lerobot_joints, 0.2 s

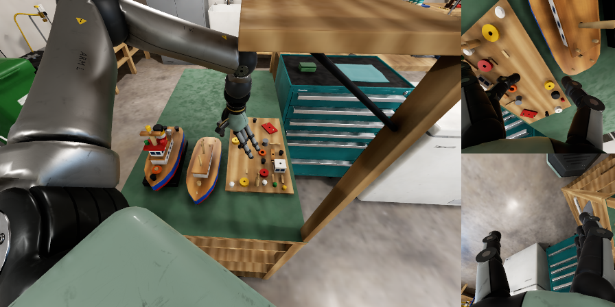R joints 1 130 10 126 -70 38 46, 379 -396 1134, 0 1 -100, 0 100 1, 126, tips 0 -75 145, 23 74 147, 0 74 147, -23 74 147. L joints 124 40 -133 104 -69 16 50, 537 305 988, 3 9 -100, 11 99 10, 71, tips 0 50 146, 23 -103 129, 0 -38 147, -23 -101 131. Torso joints 740. Base. Head 33 48. Camera 120 42 1465, 56 36 -75, 54 -84 0
{"right_j1.pos": 0.9, "right_j2.pos": 130.5, "right_j3.pos": 9.6, "right_j4.pos": 125.9, "right_j5.pos": -70.0, "right_j6.pos": 37.6, "right_j7.pos": 46.0, "right_grip.pos": 100, "right_thumb_x.pos": 0.0, "right_thumb_y.pos": -75.3, "right_thumb_z.pos": 145.1, "right_index_x.pos": 23.0, "right_index_y.pos": 73.6, "right_index_z.pos": 146.7, "right_middle_x.pos": 0.0, "right_middle_y.pos": 73.6, "right_middle_z.pos": 146.7, "right_ring_x.pos": -23.0, "right_ring_y.pos": 73.6, "right_ring_z.pos": 146.7, "left_j1.pos": 124.0, "left_j2.pos": 40.4, "left_j3.pos": -133.0, "left_j4.pos": 103.6, "left_j5.pos": -69.1, "left_j6.pos": 15.8, "left_j7.pos": 50.2, "left_grip.pos": 56, "left_thumb_x.pos": 0.0, "left_thumb_y.pos": 50.2, "left_thumb_z.pos": 145.6, "left_index_x.pos": 23.0, "left_index_y.pos": -102.7, "left_index_z.pos": 129.2, "left_middle_x.pos": 0.0, "left_middle_y.pos": -38.4, "left_middle_z.pos": 146.8, "left_ring_x.pos": -23.0, "left_ring_y.pos": -101.0, "left_ring_z.pos": 130.7, "t1.pos": 740.1, "forward.pos": 0.0, "left.pos": 0.0, "turn_left.pos": 0.0, "pan.pos": 32.8, "tilt.pos": 48.2}

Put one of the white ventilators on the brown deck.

{"right_j1.pos": 0.9, "right_j2.pos": 130.4, "right_j3.pos": 9.6, "right_j4.pos": 126.0, "right_j5.pos": -69.9, "right_j6.pos": 37.5, "right_j7.pos": 46.1, "right_grip.pos": 100, "right_thumb_x.pos": 0.0, "right_thumb_y.pos": -75.3, "right_thumb_z.pos": 145.1, "right_index_x.pos": 23.0, "right_index_y.pos": 73.6, "right_index_z.pos": 146.8, "right_middle_x.pos": 0.0, "right_middle_y.pos": 73.6, "right_middle_z.pos": 146.8, "right_ring_x.pos": -23.0, "right_ring_y.pos": 73.6, "right_ring_z.pos": 146.8, "left_j1.pos": 122.0, "left_j2.pos": 43.0, "left_j3.pos": -130.0, "left_j4.pos": 106.0, "left_j5.pos": -67.9, "left_j6.pos": 12.4, "left_j7.pos": 43.5, "left_grip.pos": 41, "left_thumb_x.pos": 0.0, "left_thumb_y.pos": 41.2, "left_thumb_z.pos": 144.6, "left_index_x.pos": 23.0, "left_index_y.pos": -102.7, "left_index_z.pos": 129.3, "left_middle_x.pos": 0.0, "left_middle_y.pos": -26.5, "left_middle_z.pos": 146.9, "left_ring_x.pos": -23.0, "left_ring_y.pos": -102.8, "left_ring_z.pos": 129.5, "t1.pos": 741.1, "forward.pos": 0.0, "left.pos": 0.0, "turn_left.pos": 0.0, "pan.pos": 32.8, "tilt.pos": 48.2}
